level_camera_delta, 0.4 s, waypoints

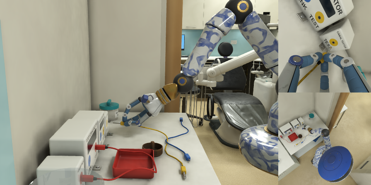R -46 312 986, -82 58 4, -25 -41 88, 6, tips 0 -14 145, 5 2 145, -13 7 146. Base. Camera 1269, 0 20 98, 100 0 0

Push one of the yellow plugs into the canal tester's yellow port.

R479499500500498496494t499506497i500500500m507492495
